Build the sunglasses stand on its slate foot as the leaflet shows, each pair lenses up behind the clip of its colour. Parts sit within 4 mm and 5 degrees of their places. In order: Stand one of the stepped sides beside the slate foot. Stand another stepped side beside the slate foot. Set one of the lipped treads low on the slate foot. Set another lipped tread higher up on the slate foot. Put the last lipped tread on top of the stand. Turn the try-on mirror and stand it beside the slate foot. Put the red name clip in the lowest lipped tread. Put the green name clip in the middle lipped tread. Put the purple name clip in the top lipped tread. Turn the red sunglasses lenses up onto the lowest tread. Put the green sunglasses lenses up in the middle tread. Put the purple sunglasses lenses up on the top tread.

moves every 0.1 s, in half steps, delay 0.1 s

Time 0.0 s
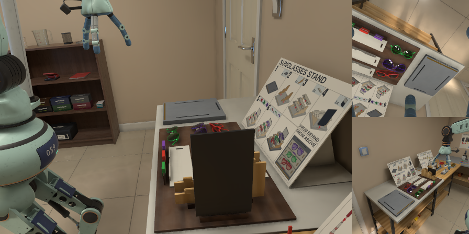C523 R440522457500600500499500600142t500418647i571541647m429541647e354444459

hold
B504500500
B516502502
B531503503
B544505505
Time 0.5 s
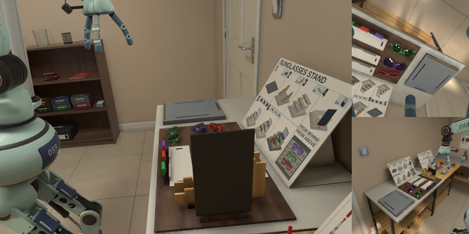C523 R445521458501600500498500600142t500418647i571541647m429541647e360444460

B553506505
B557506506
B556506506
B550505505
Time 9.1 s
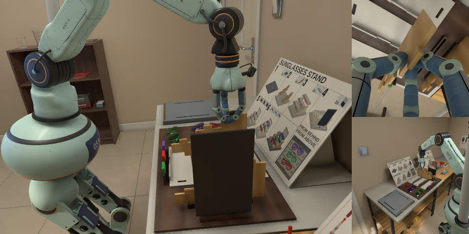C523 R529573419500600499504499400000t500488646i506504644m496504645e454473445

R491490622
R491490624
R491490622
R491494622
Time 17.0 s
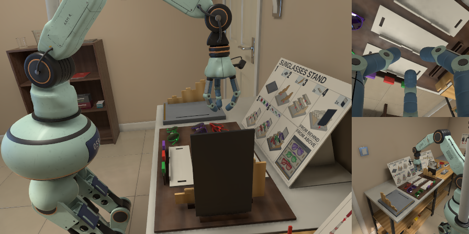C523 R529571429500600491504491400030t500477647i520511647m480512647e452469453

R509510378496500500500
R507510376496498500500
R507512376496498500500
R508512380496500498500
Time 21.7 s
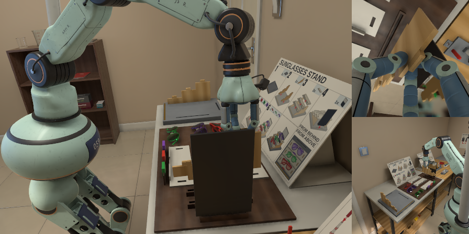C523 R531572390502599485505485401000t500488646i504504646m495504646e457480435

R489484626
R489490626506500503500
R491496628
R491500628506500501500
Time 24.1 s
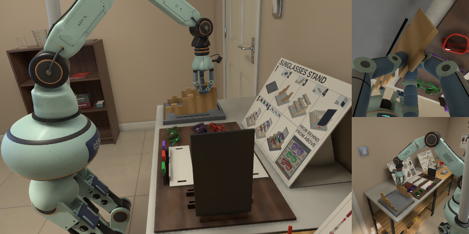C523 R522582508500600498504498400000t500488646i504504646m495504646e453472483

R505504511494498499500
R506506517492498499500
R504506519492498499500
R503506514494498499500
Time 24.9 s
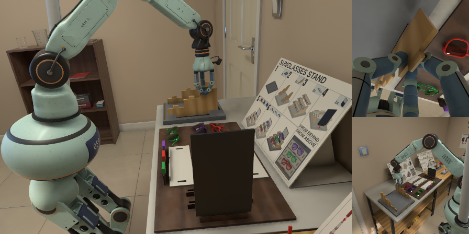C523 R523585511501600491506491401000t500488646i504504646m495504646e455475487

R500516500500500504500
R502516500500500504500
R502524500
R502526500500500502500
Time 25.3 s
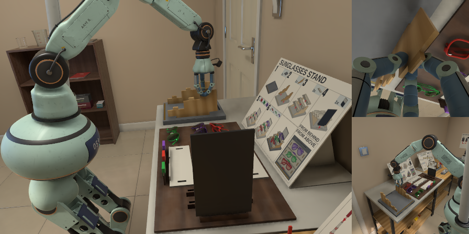C523 R523586511499600491506491401000t500489645i504504646m495504646e456477487

hold
R504524498t500528481
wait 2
R504512498
R504500498
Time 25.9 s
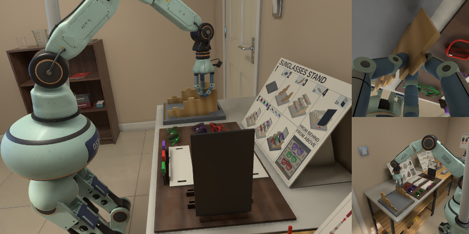C523 R522587511499600492506492401000t500490644i504505646m495505646e457477487

R502490496500500502500
R499482492500500504500
R497484486500500504500
R498492482499500506500
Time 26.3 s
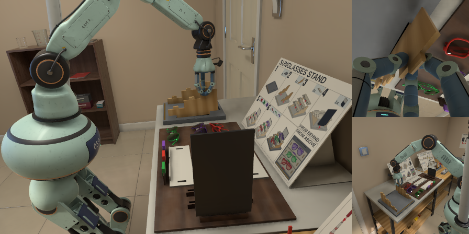C523 R523584510497600491506492401000t500489645i504505646m495505646e456476486

R499498486
hold
hold
hold
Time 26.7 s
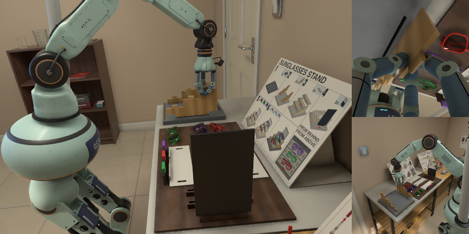C523 R522584508495599491507491401000t500489645i504505646m495505646e456476486

R499500506
R501500514500500498500
R502498516500500496500
R501498514503500494500
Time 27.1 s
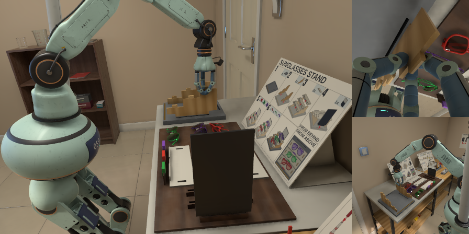C523 R523584510496600491506491401000t500489645i504505646m495505646e456476487

R499504508
R498508502
R498512500
R500514500
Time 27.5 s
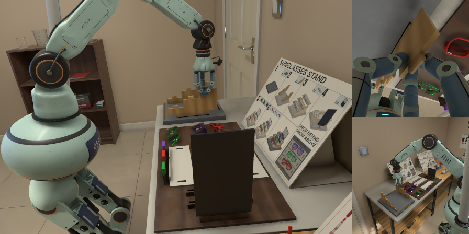C523 R522585511498600492506492400000t500489645i504505646m495505646e456476487

R500516500500500502500
R502516500500500504500
R502518500500500504500
R502518500500500504500
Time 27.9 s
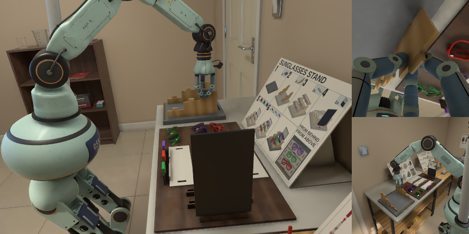C523 R523589511496600492507492401000t500489645i504505646m495505646e458479488

R500510500
R500504500
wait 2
Rt500515491i480487484m519488485
Rt500500499i499500500m501500500
Rt500498500i502501500m498501500
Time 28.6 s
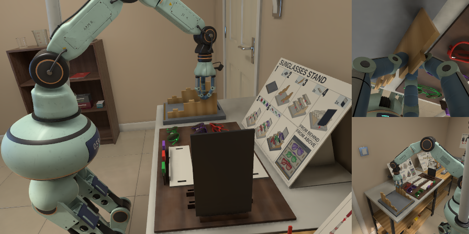C523 R523590512495600492507492401002t500488645i505505647m494505646e459480488

Rt500496500i503502500m497502500
Rt500491500i511505499m491505499
Rt500489501m491504500
Rt500493501i509503500m492503500
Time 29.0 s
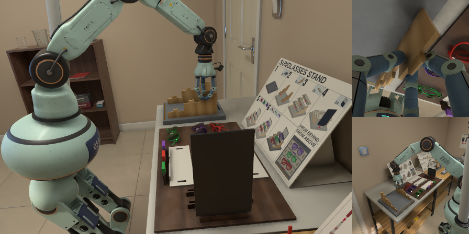C523 R523590511495600492507492401019t500480645i513509646m487509646e459480488

Rt500500502
R500492500t500503501
R500478500i501500500
R500454498t500501500i501500500
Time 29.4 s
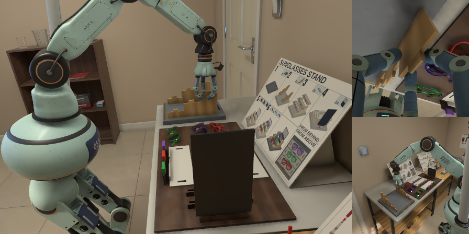C523 R523588511495600492507492401024t500480647i517510646m483510646e458479488

R498430498500498500500
R497426486500492500500
R497442468502482500500
R496468443504470502500
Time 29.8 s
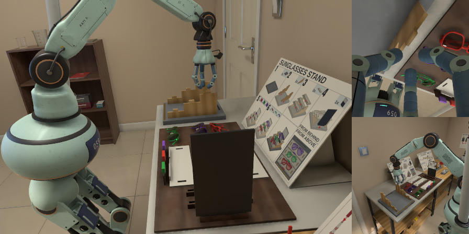C523 R522574508496600492513493401024t500480647i518510646m483510646e453472484

R492492421504456502500
R488514406504448502500
R488528402504446502500
R490534404504446502500
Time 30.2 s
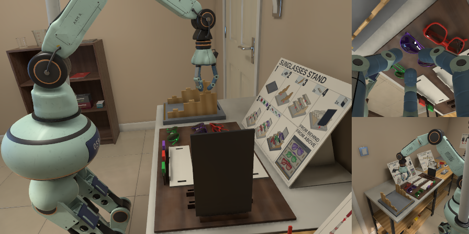C523 R521575492497600494543496410025t500480647i518510646m483510646e450468478

R490536404504446500500
R490538404504448500500
R488538404502448500500
R488538406502446500500
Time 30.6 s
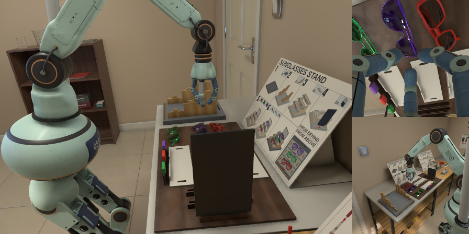C523 R518584468498600496578500437025t500480647i518510646m483510646e451467467

R490538404502446500500
R490538404502446498500
R490536404502446498500
R488536406502448500500
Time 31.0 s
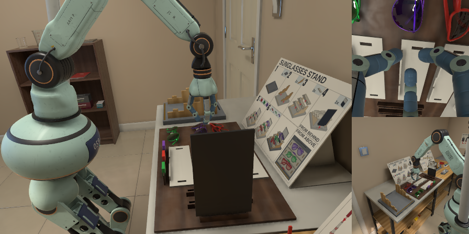C523 R516592447499600498596500473025t500480647i518510646m483510646e454470457

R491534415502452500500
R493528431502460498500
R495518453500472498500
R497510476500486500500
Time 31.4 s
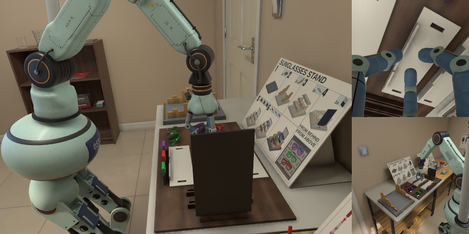C523 R514598432500600500600500502025t500480647i518510646m483510646e456473449

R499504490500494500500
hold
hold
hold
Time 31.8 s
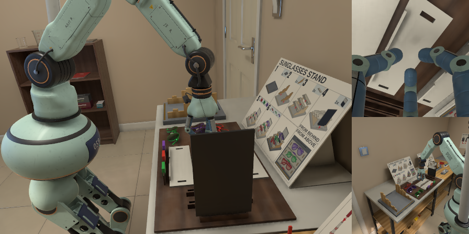C523 R514599431500600500600500505025t500480647i518510646m483510646e456474448

R494500499
R488500499498500500500
R484498496
R486498497
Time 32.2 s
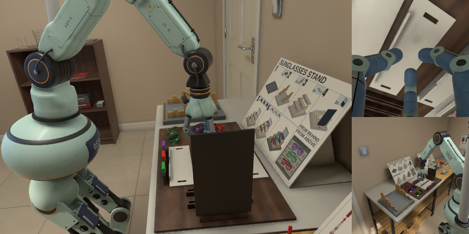C523 R513599431500600499600500505025t500480647i518510646m483510646e455473449

R492500497
R498500500
hold
hold
R496500500500500504500
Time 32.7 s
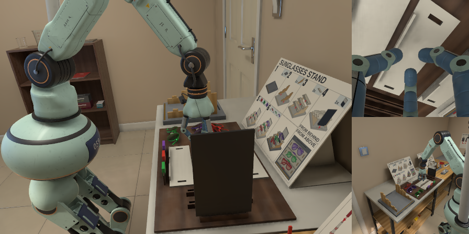C523 R511599431500600499600500505025t500480647i518510646m483510646e454472448

R492500499499500508500
R488500497501500512500
R484502496500500518500
R486502497500500516500
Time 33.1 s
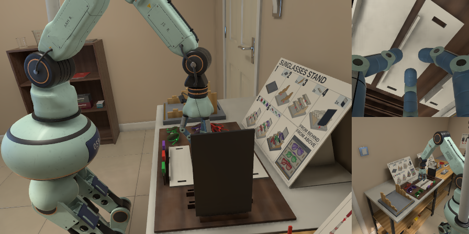C523 R509598430493600499600507505025t500480647i518510646m483510646e456474448

R492502497499498510500
R496500498
R498500500500500502500
hold
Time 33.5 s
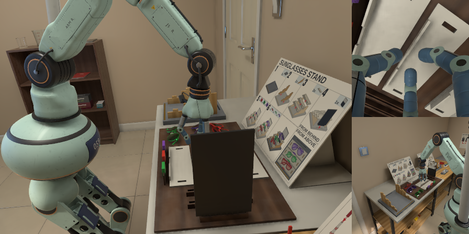C523 R507599430487599499599513505025t500480647i518510646m483510646e457475448

hold
R500512500
R500526500
R500538500
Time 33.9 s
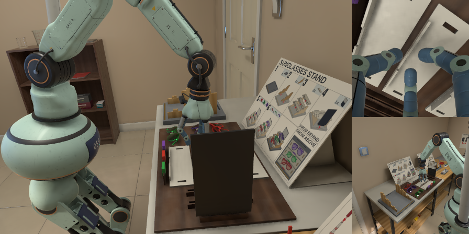C523 R507601430486599499599514505025t500480647i518510646m483510646e458476448

R500544500
R500540500
R500528500
R500514500
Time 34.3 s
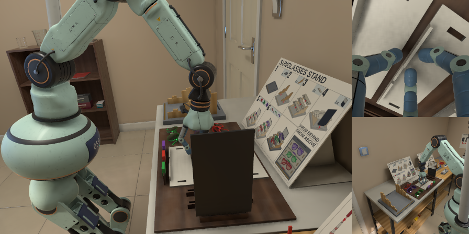C523 R507609430486599499599514505025t500480647i518510646m483510646e461480447

hold
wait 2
Rt500505500i496498500m503498500
hold
Rt500505500i496497500
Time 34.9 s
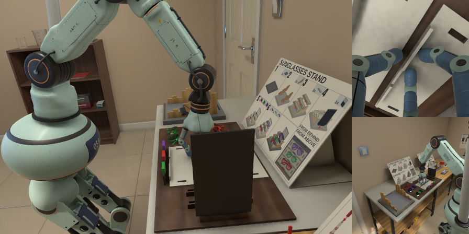C523 R507610430486599499599514505021t500482647i516510647m484510646e462481447

Rt500505500i496497500m503498500
Rt500505500i496497500m503498500
Rt500505500i496498500m503498500
Rt500505500i495497500m504498500
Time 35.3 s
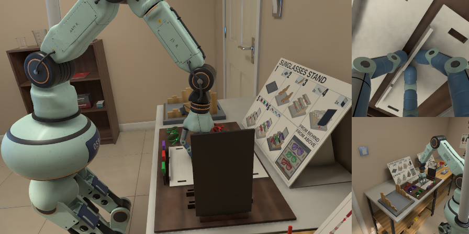C523 R507610430486599499599514505011t500488647i512507647m487507646e462481447

Rt500500499i495497500
Ri495497499m504498500
Ri494496499m504497500
Rm504497500
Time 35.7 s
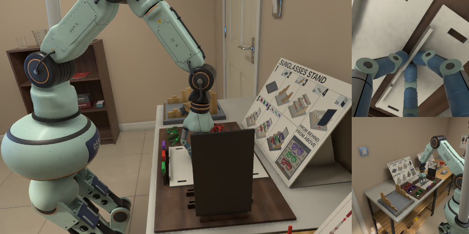C523 R507610430486599499599514505007t500488647i509506648m490506647e462481447

Rt500501500i496497499m504497500
Rt500502499m502499499
Rt500514493i483490488m516491489
Rt500525485i470482474m528483475
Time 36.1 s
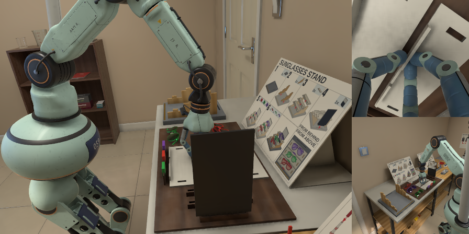C523 R507610430486599499599514505004t500487647i506504648m493504647e462481447

Rt500531478i463478461m535480464
R500492500i464479462
R500482500t500530478m534480465
R498466500t500529479
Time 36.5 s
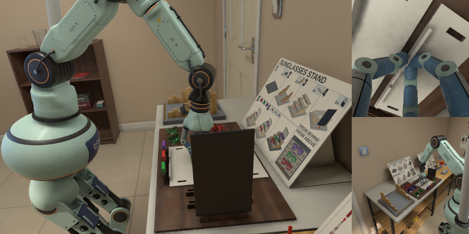C523 R507609430487599499599513505000t500490645i504503646m495504645e461481447

R498448500
R497442508
R490448521
R477464544
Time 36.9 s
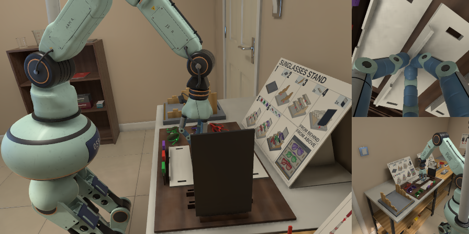C523 R506597431487599499599513505000t500490645i504504646m495504645e455473449

R464474571500502498500
R454482592498502496500
R447484601499500494500
R445482607
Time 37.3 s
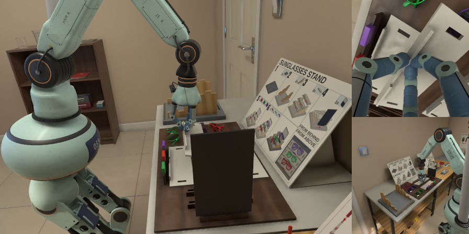C523 R497593450490599498599510504000t500490645i504504646m495504645e447464458

R445482607500500496500
R445482607500500496500
R445482605500500496500
R447484607500500496500
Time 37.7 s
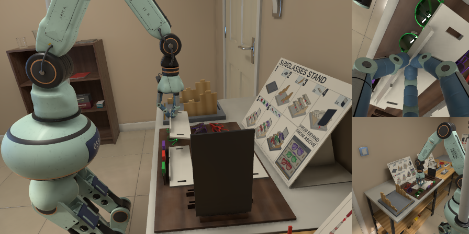C523 R485589473493600497600507504000t500490645i504504646m495504645e437457468

R450486609500500496500
R458490612500500496500
R468494615500500496500
R477500620501500494500
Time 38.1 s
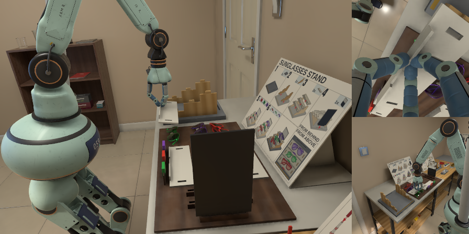C523 R476587494496600496600504504000t500490645i504504646m495504645e431454474

R490506620501500494500
R501512621500500496500
R512516620500500496500
R520520615500500496500
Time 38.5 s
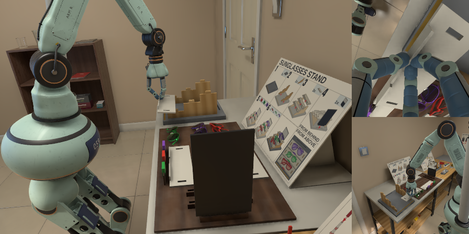C523 R474588520500600495600500504000t500490645i504504646m495504645e432457485

R525522603501500494500
R524520581
R516514554
R511506531500500498500
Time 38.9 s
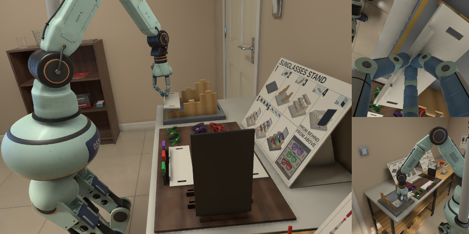C523 R479593540503600495600497504000t500490645i504504646m495504645e438466500

hold
R502500502
hold
hold
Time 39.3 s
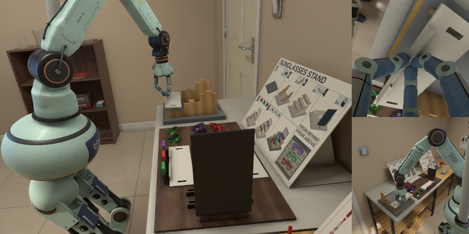C523 R479593542504600495600496504000t500490645i504504646m495504645e438467501

R502502500503498494500
R504502500503498490500
R502502500503498490500
R502504502503498492500
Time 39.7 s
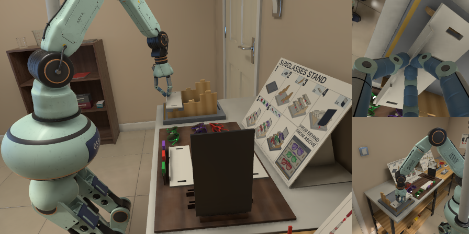C523 R480593542508600497600492505000t500490645i504504646m495504645e437466500

R502506502501498494500
R502510500
R502512500
R502514500
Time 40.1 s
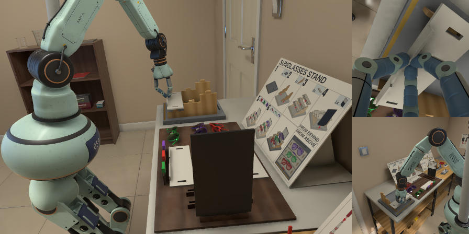C523 R481596542512599497599489506000t500490645i504504646m495504645e438467501

R502514500
R500514500
R500514500
R500512500
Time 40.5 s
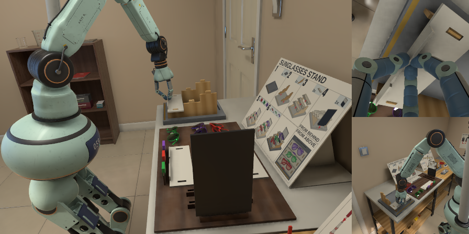C523 R481599542511599497599489506000t500490645i504504646m495504645e439468502

R500506500
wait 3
Rt500522486i471482474m527484476
Rt500508496i489493493m510494493
Rt500499500i501500500m499500500
R500502500t500497500i503501500m498501500
Rt500495500i504502500m496502500
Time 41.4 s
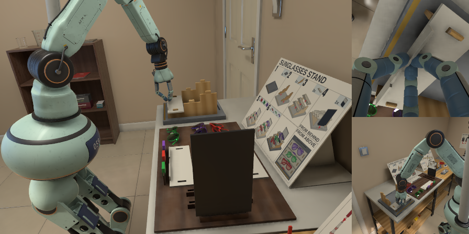C523 R481599542512599497599489506001t500489645i505505647m494505646e439469503

Rt500488500i511505499m491504500
Rt500487501i512505499m491504500
Rt500495501
Rt500501501
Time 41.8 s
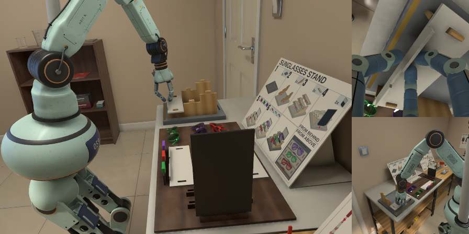C523 R481600542512599497599489506023t500477646i515509646m485509646e439469503

Ri501500501m498501501
R500498500
R500484500
R500466498
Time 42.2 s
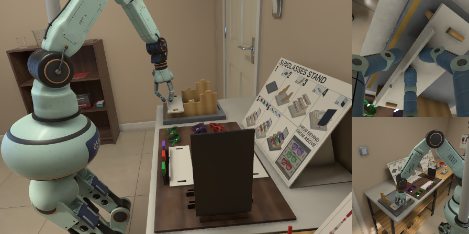C523 R481600542512599497599489506025t500479647i518510647m483510647e439469503

R505444492
R510428479500500502500
R525432450
R540446422500500502500
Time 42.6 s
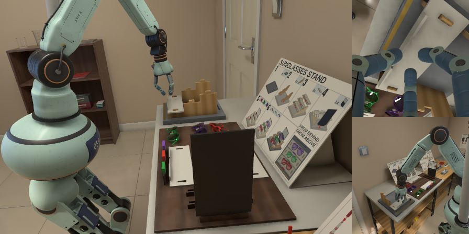C523 R483586539511599498599489506025t500479647i518510647m482510647e434461494

R552468403502502504500
R557486393
R558504389500500504500
R558518389
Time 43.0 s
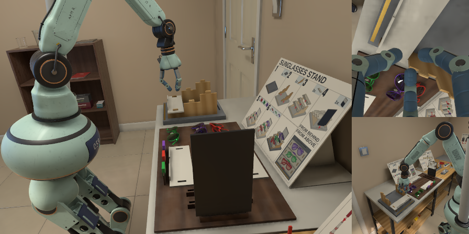C523 R494581518509600499599491505025t500479647i518510647m482510647e436459483

R558524387500500502500
R560524388500502502500
R560524388500502502500
R558526387498500502500
